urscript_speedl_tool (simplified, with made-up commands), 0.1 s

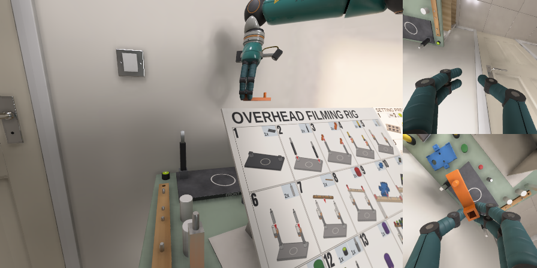R 146 -36 487, -7 100 1, -38 -2 -93, 12, tips 0 -14 145, 12 17 146, -12 13 146. L -336 -265 236, -15 91 40, -93 0 -36, 28, tips 0 23 145, 12 -22 147, -12 -22 147. Base. Head -46 11. Camera 268, 0 18 98, 100 0 0

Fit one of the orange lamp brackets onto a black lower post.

right: speedl(in_tool([0.014, -0.086, 0.068, 0.06, 0.04, 1.31]), a=5)
right: rq_move(255)
right: set_thumb([0.000, 0.000, 0.000])
right: set_index([0.000, 0.000, 0.000])
right: set_middle([0.000, 0.000, 0.000])
left: speedl(in_tool([0.000, 0.000, 0.000, 0.00, 0.00, 0.00]), a=5)
left: rq_move(199)
left: set_thumb([0.000, 0.000, 0.000])
left: set_index([0.000, 0.000, 0.000])
left: set_middle([0.000, 0.000, 0.000])
set_base([0.000, 0.000, 0.00])
set_head([0.00, 0.00])
